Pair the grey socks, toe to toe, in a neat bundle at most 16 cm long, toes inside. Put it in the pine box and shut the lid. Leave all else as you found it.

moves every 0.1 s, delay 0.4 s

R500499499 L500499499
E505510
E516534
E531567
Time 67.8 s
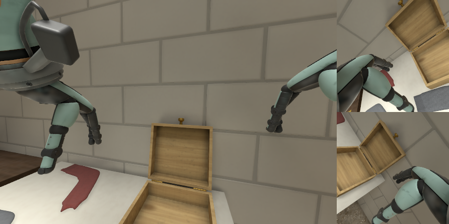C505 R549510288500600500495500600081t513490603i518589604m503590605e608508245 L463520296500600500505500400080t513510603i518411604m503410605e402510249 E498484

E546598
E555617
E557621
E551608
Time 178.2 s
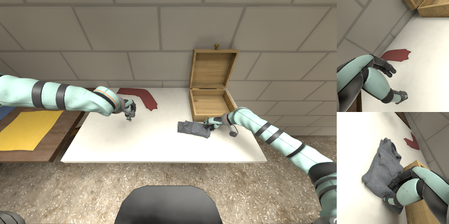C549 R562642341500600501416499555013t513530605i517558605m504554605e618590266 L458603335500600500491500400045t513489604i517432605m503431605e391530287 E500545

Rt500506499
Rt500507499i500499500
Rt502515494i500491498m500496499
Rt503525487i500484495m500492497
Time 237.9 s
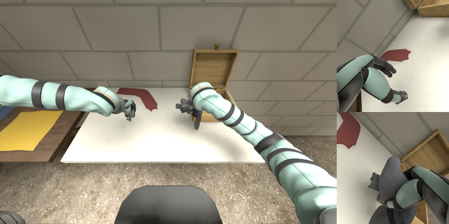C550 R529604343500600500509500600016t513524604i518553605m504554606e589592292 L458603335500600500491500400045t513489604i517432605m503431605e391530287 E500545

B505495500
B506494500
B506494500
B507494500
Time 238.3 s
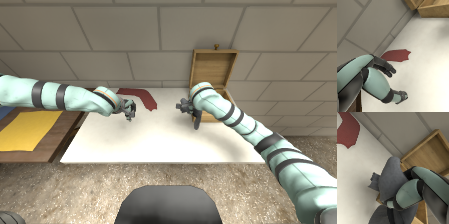C549 R529604343500600500509500600016t513524604i518553605m504554606e589592292 L458603335500600500491500400045t513489604i517432605m503431605e391530287 E500545

B507493500
B507492500
B507493500
B507494500
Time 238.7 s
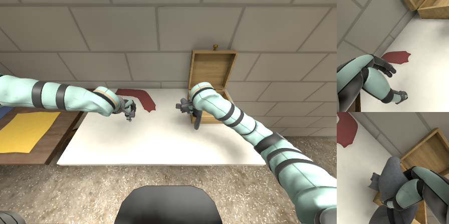C550 R528604343500600500509500600016t513524604i518553605m504554606e589592292 L458603335500600500491500400045t513489604i517432605m503431605e391530287 E500545

B506494499
B506494499
B505495500
B504496501
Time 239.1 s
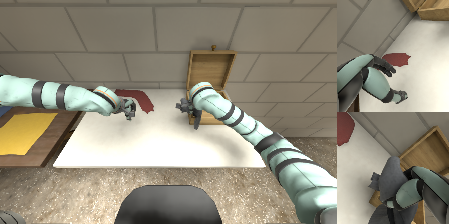C550 R528604343500600500509500600016t513524604i518553605m504554606e589592292 L457603335500600500491500400045t513489604i517432605m503431605e391530287 E500545

B503496500
B502497500
hold
B501500500
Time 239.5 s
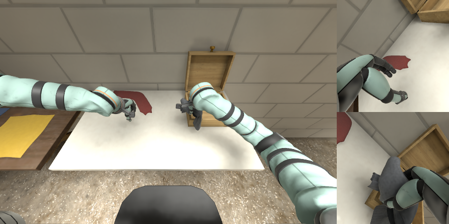C550 R528604343500600500509500600016t513524604i518553605m504554606e589592292 L458603335500600500491500400045t513489604i517432605m503431605e391530287 E500545

B502499500
B503497500
B504496500
R502499500 B505495500
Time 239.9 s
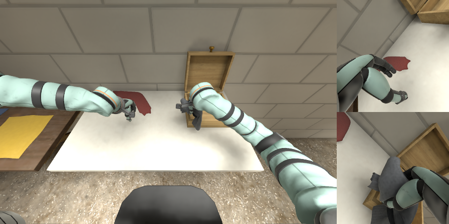C550 R528604343500600500509500600016t513524604i518553605m504554606e588592292 L457603335500600500491500400045t513489604i517432605m503431605e390530287 E500545

B506494500
B506494500
B506494500
B507493499
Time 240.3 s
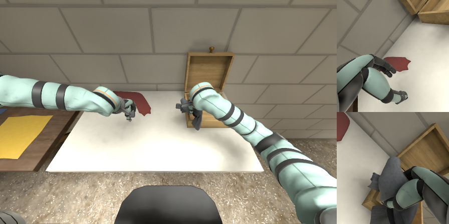C549 R529604343500600500509500600016t513524604i518553605m504554606e589592293 L458603335500600500491500400045t513489604i517432605m503431605e391530287 E500545

B507493499
B507493500
B506494500
B505495500
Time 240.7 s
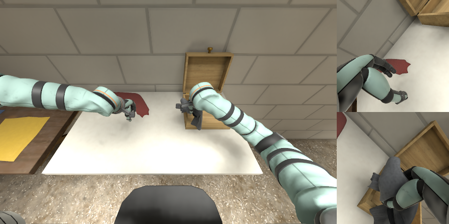C550 R528604343500600500509500600016t513524604i518553605m504554606e589592292 L458603335500600500491500400045t513489604i517432605m503431605e391530287 E500545

B504496500
B503497500
hold
hold
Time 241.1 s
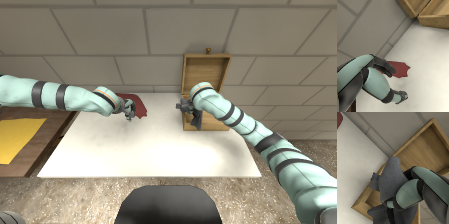C550 R528605343500600500509500600016t513524604i518553605m504554606e589592292 L457603335500600500491500400045t513489604i517432605m503431605e391530287 E500545

hold
hold
hold
hold
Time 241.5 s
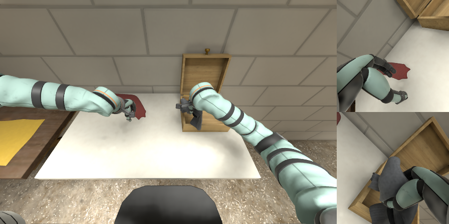C550 R528604343500600500509500600016t513524604i518553605m504554606e588592292 L458603335500600500491500400045t513489604i517432605m503431605e390530286 E500545

hold
hold
hold
hold
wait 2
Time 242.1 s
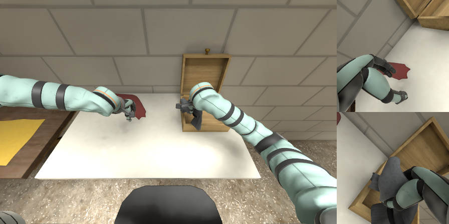C550 R529604343500600500509500600016t513524604i518553605m504554606e589592292 L458603335500600500491500400045t513489604i517432605m503431605e391530287 E500545

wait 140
R506500522500497500500
R511502545500494500500
R514505547501494500500
R516510538501495501500
R518518524501496501500
R519525511
R520528504
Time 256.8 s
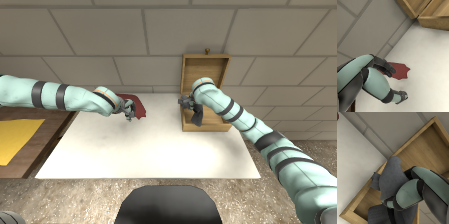C549 R531606355500600499504501600016t513524604i518553605m504554606e588589294 L458603335500600500491500400045t513489604i517432605m503431605e391530287 E500545

R519528501
R518527500
R517525500
R516521500
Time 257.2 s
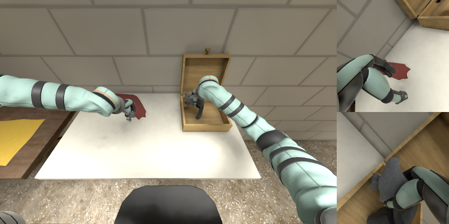C550 R539615365500600500499500600016t513524604i518553605m504554606e592591290 L458603335500600500491500400045t513489604i517432605m503431605e391530286 E500545

R516519499
R515518498
R515517499
R515517499
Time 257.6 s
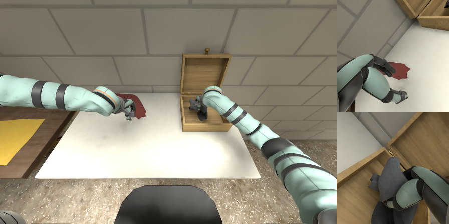C550 R546627365500600500499500600016t513524604i518553605m504554606e596595285 L458603335500600500491500400045t513489604i517432605m503431605e391530287 E500545

R514516499
R508510499
hold
R500498499
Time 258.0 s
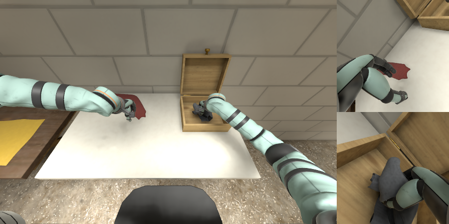C550 R553636366500600500499500600016t513524604i518553605m504554606e598597282 L458603335500600500491500400045t513489604i517432605m503431605e391530287 E500545

hold
hold
hold
hold
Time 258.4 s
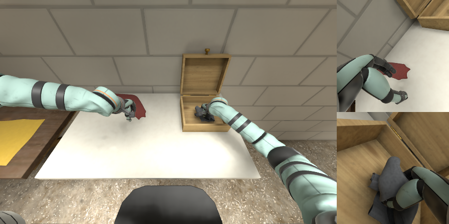C550 R556640366500600500499500600016t513524604i518553605m504554606e599597281 L458603335500600500491500400045t513489604i517432605m503431605e391530287 E500545

hold
hold
hold
R500498499
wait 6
R500497499t499501500i500500501m499500500
R500496499t499490502i500511503m500511502
R500495499t499474501i500525502m500522502
R500493499t500467499i499531499m500533500
R500483499t501471496i499528495m500526498
R500472499t501484497i500515496m500517497
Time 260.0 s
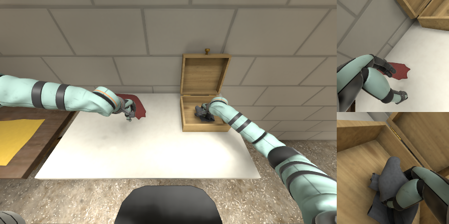C550 R556639366500600500499500600020t513523605i518555607m503555606e599597281 L458603335500600500491500400045t513489604i517432605m503431605e391530287 E500545

R500464500t500494498
R500460501501500500500t500499500
R500458503503500501500
R500455505504499503500e506482509
